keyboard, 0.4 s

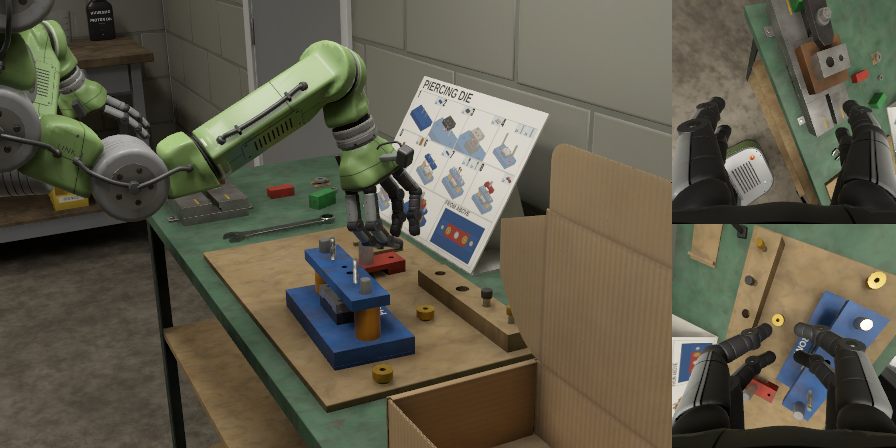R 69 459 1219, 33 94 0, -66 23 -72, 23, tips 18 -20 145, 18 19 145, -18 19 145, -18 -18 145. L -480 450 1803, 32 87 37, 94 -34 -1, 126, tips 18 74 147, 18 -74 147, -18 -74 147, -18 74 147. Base. Camera 616, -1 34 94, 100 4 0

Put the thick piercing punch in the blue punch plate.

R> d71 f25 w1 k11 q21 l19 z7 thumb 0 0 1 middle 0 -1 0
